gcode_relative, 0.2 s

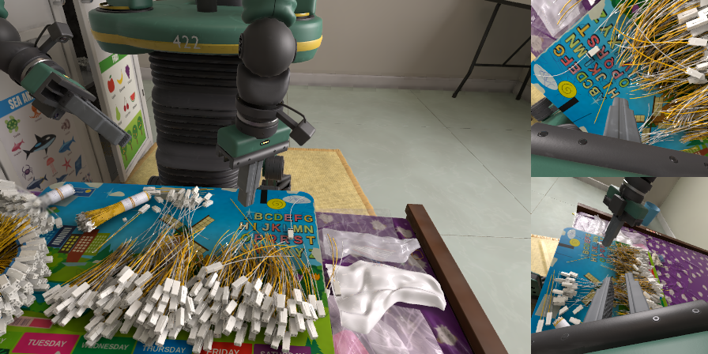R 449 -52 217, 23 83 -51, 82 12 56, 21. L 452 166 117, -7 -13 -99, 72 -69 4, 0. Camera 920 247 474, -83 -9 -55, -12 99 2

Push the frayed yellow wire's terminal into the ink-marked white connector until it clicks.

T1 G91 G1 X-0.6 Y-0.1 Z0.4 A-0.5 B-1.5 C0.6 S20.5
T2 G91 G1 X-2.1 Y1.3 Z-1.2 A0.8 B-0.7 C-0.9 S15.0
